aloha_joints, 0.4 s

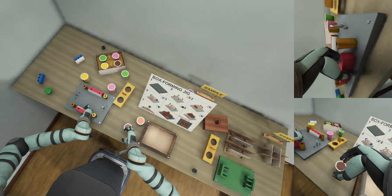R joints 38 41 -52 122 50 -76 99, 413 -31 135, -7 46 -89, 99 14 -1, 39, tips 13 14 104, 18 65 106, 3 65 105. L joints 21 34 -45 108 20 -114 73, 434 265 33, 3 63 -77, -100 2 -2, 24, tips 13 -22 104, 18 -59 105, 3 -59 105. Torso joints 290. Base. Camera 381 -81 964, 32 3 -95, 42 -90 11
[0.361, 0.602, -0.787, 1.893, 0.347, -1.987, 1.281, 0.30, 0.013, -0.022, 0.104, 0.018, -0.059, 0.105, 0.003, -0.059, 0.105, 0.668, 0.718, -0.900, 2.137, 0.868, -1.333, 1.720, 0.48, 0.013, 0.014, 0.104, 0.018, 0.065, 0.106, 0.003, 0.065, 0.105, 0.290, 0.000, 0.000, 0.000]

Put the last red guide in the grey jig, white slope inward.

[0.360, 0.587, -0.776, 1.883, 0.348, -2.004, 1.289, 0.36, 0.013, -0.019, 0.104, 0.018, -0.062, 0.105, 0.003, -0.061, 0.105, 0.668, 0.718, -0.900, 2.137, 0.868, -1.334, 1.720, 0.48, 0.013, 0.014, 0.104, 0.018, 0.065, 0.106, 0.003, 0.066, 0.105, 0.290, 0.000, 0.000, 0.000]
